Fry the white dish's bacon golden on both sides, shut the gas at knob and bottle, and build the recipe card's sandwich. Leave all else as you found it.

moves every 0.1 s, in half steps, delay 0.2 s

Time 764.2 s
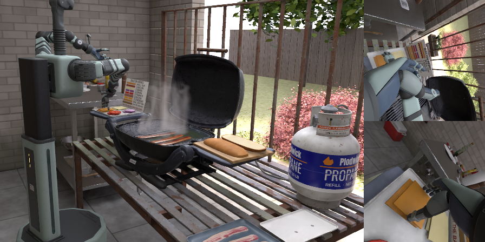C514 R370621840499600502439498579069t513498605i518580605m504580605r490580602e412542763 L379530827600500502501423436039t512496604i513426605m506463562r492466555e272504826

Rt500501500i500501500m499500500
R499498496t500497499m500502500
R500500498t500488498m500505500
hold
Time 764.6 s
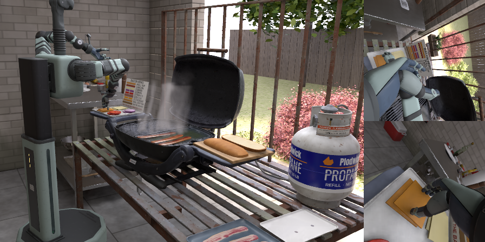C514 R370621840500600501438499579059t513505605i518576606m503577605r490580602e412542763 L379529827600500502501423436039t512496604i513426605m506463562r492466555e272504826

Rt500497500
Rt500500501
hold
Rt500501500
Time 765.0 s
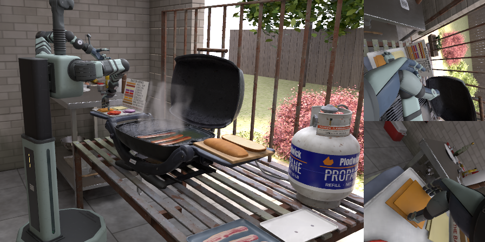C514 R370621840499600501439498579069t513498604i518580606m503579605r490580602e412542763 L379530827600500502501423436039t512496604i513426605m506463562r492466555e272504826

hold
R500500498
hold
R499502496
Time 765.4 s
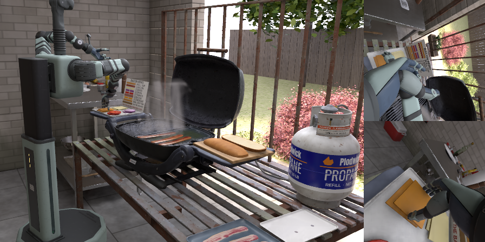C514 R370622840499600502439498579068t513499605i518580606m503579605r490580602e412542763 L379530827600500502501423436039t512496604i513426605m506463562r492466555e272504826

hold
hold
hold
R500498498t500497500i500503500m500503500r500503500
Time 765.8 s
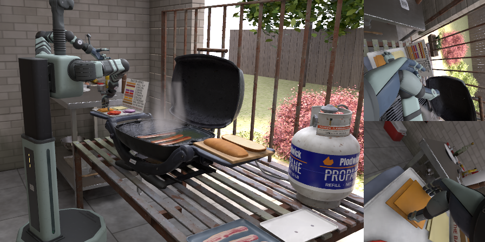C514 R370622840499600502439498579068t513499604i518580606m503580605r490580602e412542763 L379529827600500502501423436039t512496604i513426605m506463562r492466555e272504826

R502496498t500493499i500506499m500508500r500506500
Rt500489498i500509499m500512500r500509500
Rt500487496i500510497m500511498r500511498
Rt500492497
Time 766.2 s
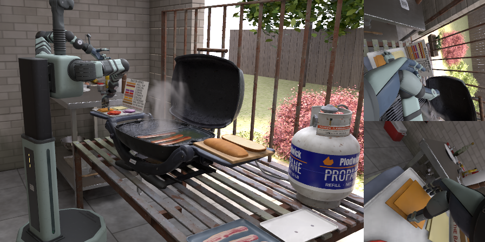C514 R370622840499600501438498579080t513491603i518587605m503589605r490588602e412542763 L379530827600500502501423436039t512496604i513426605m506463562r492466555e272504826

R499498496t500497498
hold
hold
hold
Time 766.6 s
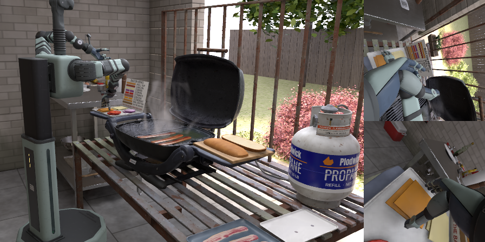C514 R370622840499600502439498579080t513486601i518592603m503593603r490594601e412542763 L379530827600500502501423436039t512496604i513426605m506463562r492466555e272504826

R500500498
R500502498
R499504496
R501504496
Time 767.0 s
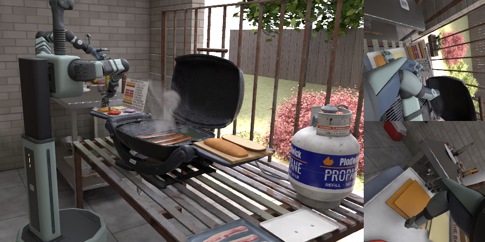C514 R370622840499600502439498579080t512486601i518592602m503593603r490594600e411543764 L379530827600500502501423436039t512496604i513426605m506463562r492466555e272504826

hold
hold
hold
Rt500502502i500496502m500497502r500495502
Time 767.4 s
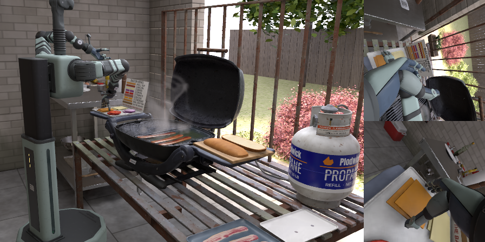C514 R370623840499600502439498579080t512486601i518592602m503593603r490594600e412543763 L379530827600500502501423436039t512496604i513426605m506463562r492466555e272504826

Rt500505503i500493503m500493502r500492502
Rt500508504i500490503m500490502r500489501
Rt500506502i500496501m500495500r500496500
Rt500504501i500497500m500496500r500496500
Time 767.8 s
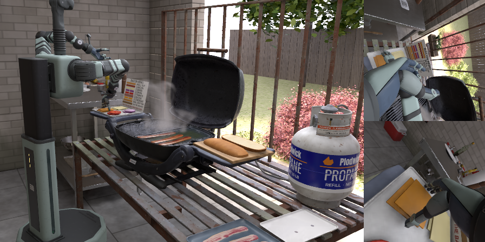C514 R370623840499600502439498579080t513491604i518585605m503586605r490585602e412543763 L379530827600500502501423436039t512496604i513426605m506463562r492466555e272504826

Rt500505501i500499500m500499500r500497500
Rt500509502i500495501m500498500r500495500
Rt500510503
Rt500510502i500494502m500496501
